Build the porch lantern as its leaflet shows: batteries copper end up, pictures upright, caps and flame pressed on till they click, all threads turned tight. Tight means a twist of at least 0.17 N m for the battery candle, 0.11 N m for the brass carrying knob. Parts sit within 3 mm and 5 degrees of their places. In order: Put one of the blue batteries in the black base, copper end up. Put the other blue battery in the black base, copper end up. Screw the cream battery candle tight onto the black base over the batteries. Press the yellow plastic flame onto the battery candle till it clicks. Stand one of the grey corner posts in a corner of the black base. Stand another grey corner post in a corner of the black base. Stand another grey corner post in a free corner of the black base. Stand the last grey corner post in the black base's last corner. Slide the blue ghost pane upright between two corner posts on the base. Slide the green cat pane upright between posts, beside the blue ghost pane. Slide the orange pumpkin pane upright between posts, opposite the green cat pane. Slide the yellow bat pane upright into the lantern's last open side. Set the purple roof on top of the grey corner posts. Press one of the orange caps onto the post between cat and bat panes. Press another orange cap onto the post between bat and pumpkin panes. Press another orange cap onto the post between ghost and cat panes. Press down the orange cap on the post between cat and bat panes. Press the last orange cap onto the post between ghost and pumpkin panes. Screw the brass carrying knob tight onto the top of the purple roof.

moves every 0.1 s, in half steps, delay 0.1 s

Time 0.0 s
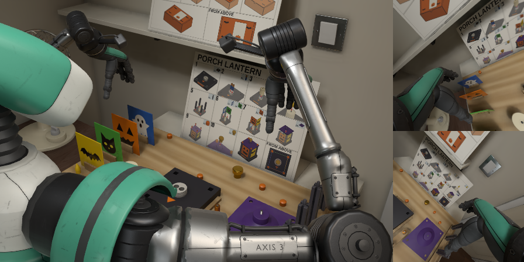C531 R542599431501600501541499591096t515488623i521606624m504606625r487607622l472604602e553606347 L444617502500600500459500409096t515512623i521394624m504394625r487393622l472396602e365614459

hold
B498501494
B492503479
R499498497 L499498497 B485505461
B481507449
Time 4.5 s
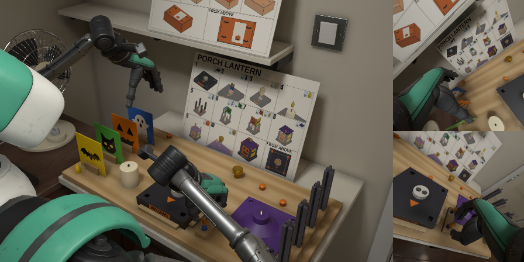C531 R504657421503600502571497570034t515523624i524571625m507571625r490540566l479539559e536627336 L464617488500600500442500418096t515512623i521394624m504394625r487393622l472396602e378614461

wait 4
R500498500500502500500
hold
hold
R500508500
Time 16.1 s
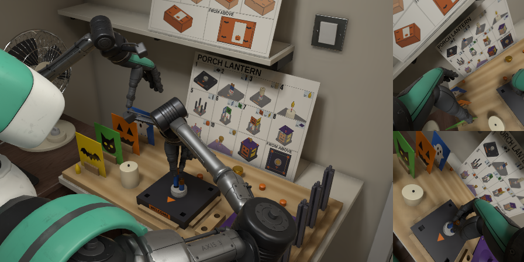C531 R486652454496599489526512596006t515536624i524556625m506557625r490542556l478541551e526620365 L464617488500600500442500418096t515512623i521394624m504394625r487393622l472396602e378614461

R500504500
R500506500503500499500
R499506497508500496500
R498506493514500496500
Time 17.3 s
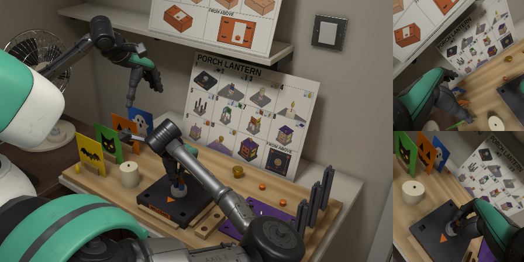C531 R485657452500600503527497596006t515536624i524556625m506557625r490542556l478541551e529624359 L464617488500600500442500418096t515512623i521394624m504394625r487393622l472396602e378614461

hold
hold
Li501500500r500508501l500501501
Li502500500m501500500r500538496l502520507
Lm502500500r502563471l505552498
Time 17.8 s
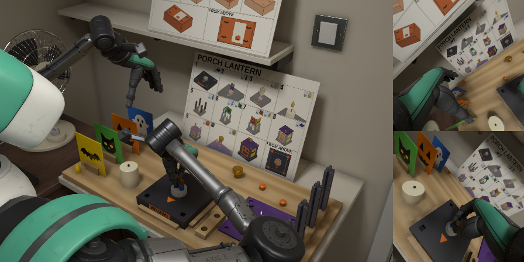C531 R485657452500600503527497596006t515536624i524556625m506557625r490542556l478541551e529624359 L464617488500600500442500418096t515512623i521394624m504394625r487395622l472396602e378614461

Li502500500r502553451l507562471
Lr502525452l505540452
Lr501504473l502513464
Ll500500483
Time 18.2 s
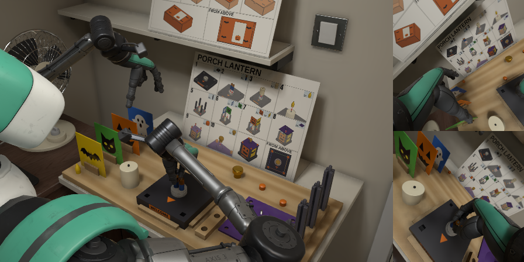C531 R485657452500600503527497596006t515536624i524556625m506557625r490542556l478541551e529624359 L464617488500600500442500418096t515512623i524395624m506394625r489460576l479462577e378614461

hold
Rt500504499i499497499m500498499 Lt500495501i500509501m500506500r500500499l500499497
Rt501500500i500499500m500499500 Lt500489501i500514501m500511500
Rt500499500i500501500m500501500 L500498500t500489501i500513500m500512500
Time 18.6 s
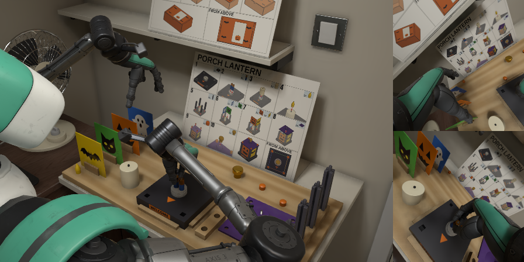C531 R485657452500600503527497596006t515536624i524556625m506557625r490542556l478541551e529624359 L464617488500600500442500418096t515512623i524395624m506394625r490460567l478462561e378614461

Rt500499500i500502500m500502500 Lt500494500i500504500m500510500
Rt500498500i500503500m500503500 L495508494500502500500t500495500i500502500m500505500
R500498500t500497500i500503500m500503500 L490526484500508500500t500496500i500503500m500501500
R501484498t500491500i500510500m500509500r500500503l500500502 L484550472500514500500t500487501i499507500m500504500r500500498l501500498
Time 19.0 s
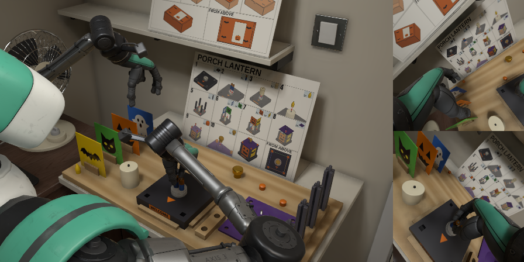C531 R485657452500600503527497596010t515534624i524558625m506558625r490542556l478541551e529624359 L464617488500600500442500418077t515500624i524409625m506408625r490460566l478461560e377614461

R501464498t500487500i500514500m500514500r500499504l500499503 L477570461500522500500t500497500i500501500m500502500r500500499l501500500
R517452486501504498500i500512500r501497505l501498506 L470582455500524500500t500501500i500498500r500500501
R542450465500508500500r500499506l500499503 L469586452500526500500r500500501l500500501
R567456448500512500500 L469586451500526500500
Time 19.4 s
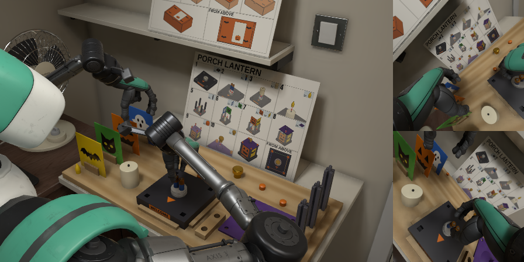C531 R487651451500600504527497596035t515522624i524572625m506572625r490541560l478540554e530621358 L459631480500600500431500428067t515494625i524412625m506411625r490460566l479461559e366622458

R577462441499514502500r500501503l500500502 L470584449497526501500
R580466439497514501500r500500502 L475576459497520501500
R580466439497514501500 L485564474500514500500
R579466441498516499500l501500502 L491542489
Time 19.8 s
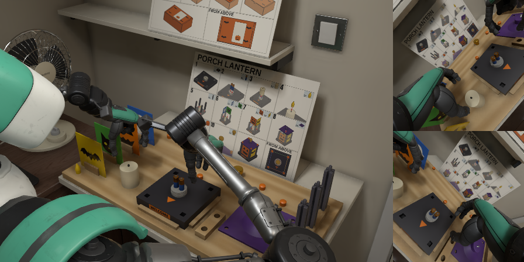C531 R502643439500600504536497593040t515519624i524574625m506574625r490541565l478540557e537617344 L453649470499600500419499441070t515496625i524411625m506411625r490460566l479461560e352627452

R579468441498516499500 L497518497
R580466439497514501500
R580466439497514501500l500499501
R580466439497514501500
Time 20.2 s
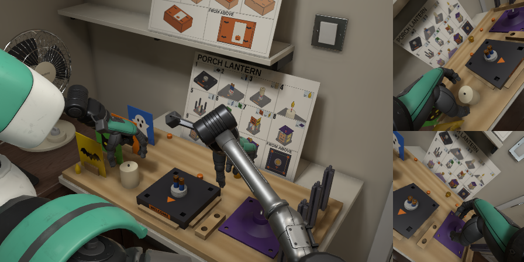C531 R519636427500600503547498588040t515519624i524574625m506574625r490540566l479540559e541612328 L452655469499600500418500443070t515496625i524411625m506411625r490460566l479461560e349628450

R578468439496516499500
R580468439496516499500
R579466441497514501500
R566476450499512502500
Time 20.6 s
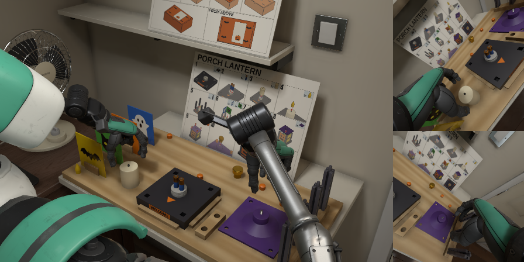C531 R536629414500600501556499583040t515519624i524574625m506574625r490540566l478539560e540606313 L452655469499600500418500443070t515496625i524411625m506411625r490460566l479461560e349628450

R545498464500508500500
R525510481498506499500
L498500499
hold
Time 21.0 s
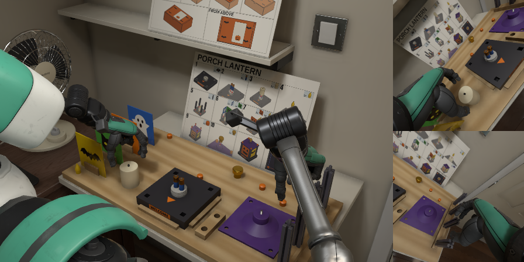C531 R546627406500600501562500579040t515519624i524574625m506574625r490540566l478539560e539604305 L452655469499600500418500443070t515496625i524411625m506411625r490460566l479461560e349628450

hold
hold
L500510500t500496500i500505500m501505500
L500524500
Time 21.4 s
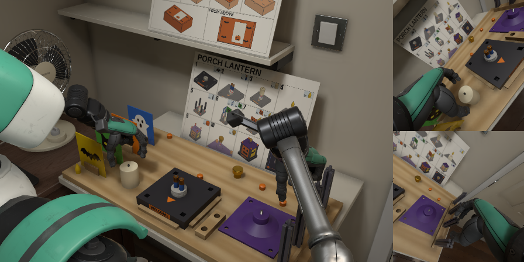C531 R546627406500600500562500578040t515519624i524574625m506574625r490540566l478539560e539604305 L451655469499600500418500443070t515496625i524411625m506411625r490460566l479461560e349628450

L500530500t500496500i500505500m500505500e495502496
L500530500t500496500i500505500m500505500e495500496
L500528500t500496500i500505500m500505500
L500524500t500496500i500505500m500505500
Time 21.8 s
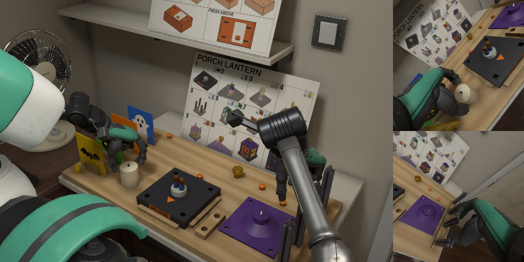C531 R546627406500600500562500578040t515519624i524574625m506574625r490540566l478539560e539604305 L452660469499600500418500443059t515492625i524417625m506417625r490460566l479461560e348628450

L500514500t500496500i500505500m500505500
Lt500496500i500505500m500505500
Lt500496500i500505500m500505500
Lt500496500i500505500m500505500
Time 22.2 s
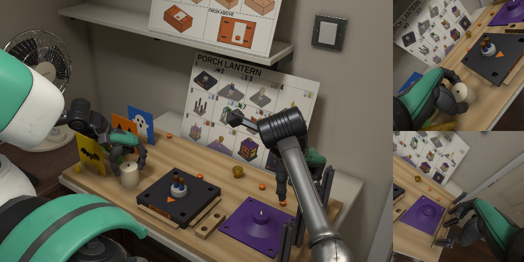C531 R546628406500600500562500579040t515519624i524574625m506574625r490540566l478539560e539604305 L452664469499600500418500443048t515487625i524423625m506423625r490460566l479461560e348629449

Li500501500m500502500
Lt500489498i500503499m500504498r500500498l500500498
Lt501482497i499506498m500506497r500500497l501500497
L500496500t501482497i499508498m500508497r500500497
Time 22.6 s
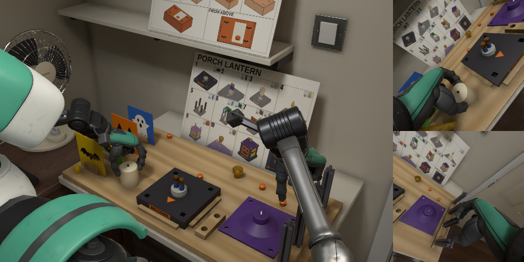C531 R546628406500600500562500579040t515519624i524574625m506574625r490540566l478539560e539604305 L452664469499600500418500443045t515485624i524425625m506425625r490460565l478461559e348629449

L503478499i499510499m499510498r500500497l501499497
L508458494500494500500t501483497r500500497
L523448486500482500500r500500497l500500498
L540450481500470500500t501482497r500500497l500500498
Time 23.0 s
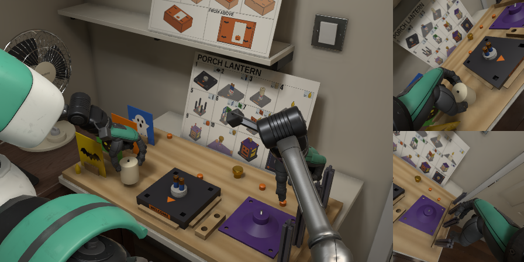C531 R546627406500600500562500578040t515519624i524574625m506574625r490540566l478539560e539604305 L453658468499600500420500440044t515485624i524425625m506426625r490460561l479460555e349629450

L547460477500466500500
L547468477500464500500r500499497l500499498
L547470477500464500500
L547470477500464500500
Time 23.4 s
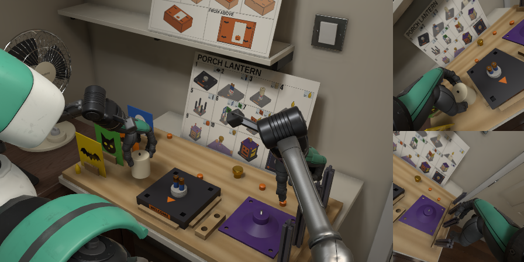C531 R547628406500600500562500578040t515519624i524574625m506574625r490540566l478539560e539604305 L461651464500600500435500424044t515485624i524426625m506426625r490460559l479460553e365632454

L547472477500464500500r500499499l500499498
L547472477500464500500
L546472475500464500500e590478501
L546472475501464503500r499499499e582454507
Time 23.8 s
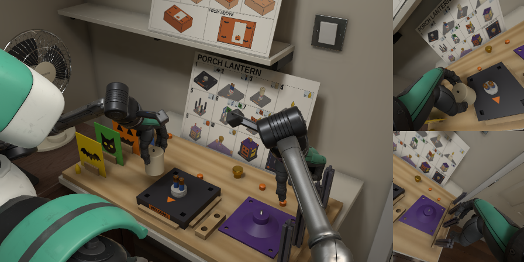C531 R546628406500600500562500578040t515519624i524574625m506574625r490540566l478539560e539604305 L473644459500600499460499408044t515485624i524426625m506426625r490458557l478459551e385632454

L547470477501464503500e570414518
L547472477500464500500e560386517
L545478478500464500500e557390505
L542486480501466498500e557410493
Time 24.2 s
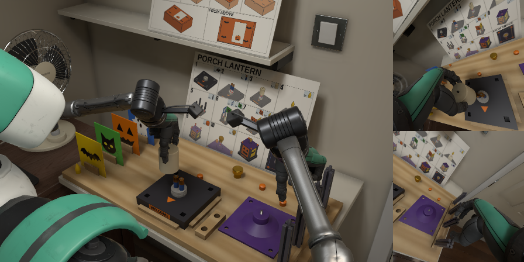C531 R547627406500600500562500578040t515519624i524574625m506574625r490540566l478539560e539604305 L483638454499600500486500401044t515485624i524426625m506426625r490458556l478458551e401616457

L528512486501478498500e536446492
L512532495498490499500e511478497
L500528500498498499500e500494500
hold
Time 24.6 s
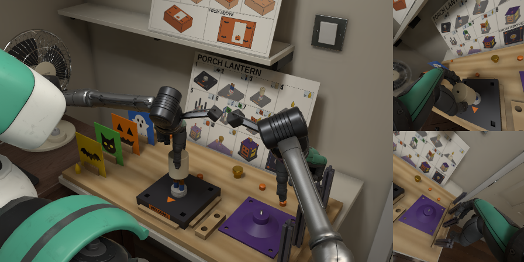C531 R547628406500600500562500578040t515519624i524574625m506574625r490540566l478539560e539604305 L488642452499600500500500400044t515485624i524426625m506426625r490458556l478458551e408603456

hold
R501500498
hold
hold
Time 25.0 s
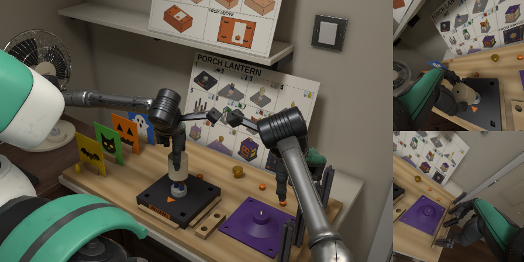C531 R547628406500600500562500578040t515519624i524574625m506574625r490540566l478539560e539604305 L487642451500600500500500400044t515485624i524426625m506426625r490458556l478458551e408603456

L499504502
L499508504501500498500e495492503
L499508502e495486503
L500504500e497484501
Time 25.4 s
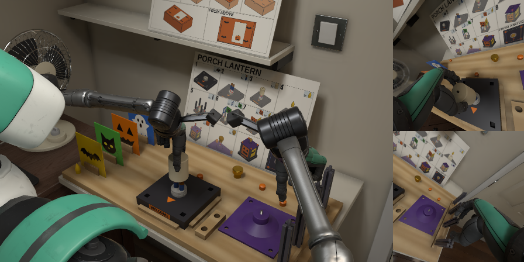C531 R547628406500600500562500578040t515519624i524574625m506574625r490540566l478539560e539604305 L487644452500600500500500400044t515485624i524426625m506426625r490458556l478458551e407603456

L500504500e500486500
L500506500e497488501
L500510500e497490501
L500514500e500490500
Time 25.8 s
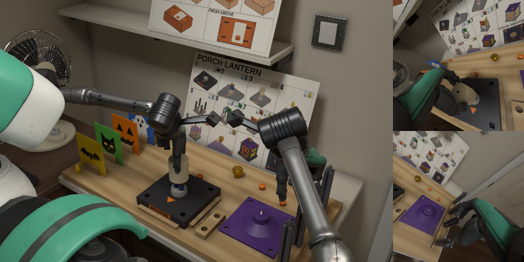C531 R547628406500600500562500578040t515519624i524574625m506574625r490540566l478539560e539604305 L488645452501600500500500400044t515485624i524426625m506426625r490458556l478458551e407600456

L498522499e500488500
L500528500e500486500
L500528500e500496500
L500526500e500506500
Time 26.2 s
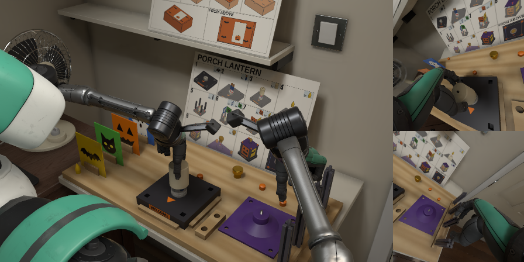C531 R547628406500600500562500578040t515519624i524574625m506574625r490540566l478539560e539604305 L487650452500600500500500400044t515485624i524426625m506426625r490458556l478458551e407597456

L498520499
L498514499
L500508500
L500506500
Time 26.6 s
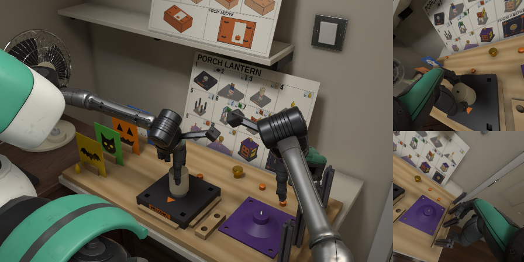C531 R547628406500600500562500579040t515519624i524574625m506574625r490540566l478539560e539604305 L487654452500600500500500400044t515485624i524426625m506426625r490458556l478458551e407599456

hold
hold
L502502501500526500500
L502502501500556500500
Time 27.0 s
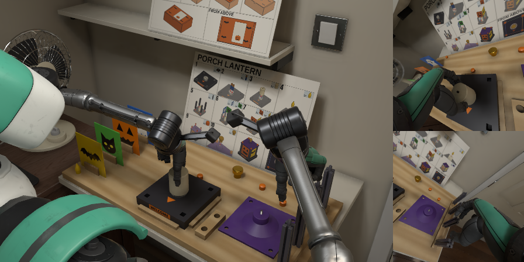C531 R547628406500600500562500578040t515519624i524574625m506574625r490540566l478539560e539604305 L487655452500600500498500400044t515485624i524426625m506426625r490458556l478458551e407599456

L500502500500584500500e428490523
L500502500498602499500
L502502501498610499500e408496519
L500502500499610497500
